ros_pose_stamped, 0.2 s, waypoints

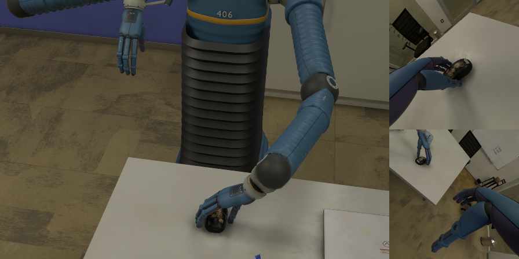R 601 -201 262, 0 0 -100, 100 0 0, 116, tips 15 -27 139, 23 111 142, 6 111 142, -11 111 137. L 978 160 18, -12 4 -99, -8 100 5, 67, tips 18 -53 144, 25 -132 133, 5 -137 139, -13 -133 132. Camera 2189 266 1203, -80 -14 -59, -19 98 1
right_pose: {position: {x: 0.6005, y: -0.2013, z: 0.2616}, orientation: {x: -0.707, y: -0.707, z: 0.001, w: 0.001}}
right_gripper: {position: 0.1162}
right_thumb: {thumb_x: 0.0150, thumb_y: -0.0270, thumb_z: 0.1387}
right_index: {index_x: 0.0230, index_y: 0.1107, index_z: 0.1422}
right_middle: {middle_x: 0.0061, middle_y: 0.1109, middle_z: 0.1421}
right_ring: {ring_x: -0.0106, ring_y: 0.1115, ring_z: 0.1375}
left_pose: {position: {x: 0.9779, y: 0.1604, z: 0.0183}, orientation: {x: 0.041, y: -0.997, z: -0.024, w: 0.062}}
left_gripper: {position: 0.0672}
left_thumb: {thumb_x: 0.0180, thumb_y: -0.0526, thumb_z: 0.1439}
left_index: {index_x: 0.0247, index_y: -0.1324, index_z: 0.1334}
left_middle: {middle_x: 0.0054, middle_y: -0.1372, middle_z: 0.1393}
left_ring: {ring_x: -0.0128, ring_y: -0.1334, ring_z: 0.1325}

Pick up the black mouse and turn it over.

right_pose: {position: {x: 0.6008, y: -0.2012, z: 0.2614}, orientation: {x: -0.707, y: -0.707, z: 0.001, w: 0.000}}
left_pose: {position: {x: 0.9781, y: 0.1601, z: 0.0184}, orientation: {x: 0.041, y: -0.997, z: -0.024, w: 0.061}}
left_gripper: {position: 0.0744}
left_thumb: {thumb_x: 0.0170, thumb_y: -0.0426, thumb_z: 0.1459}
left_index: {index_x: 0.0248, index_y: -0.1325, index_z: 0.1333}
left_middle: {middle_x: 0.0054, middle_y: -0.1365, middle_z: 0.1390}
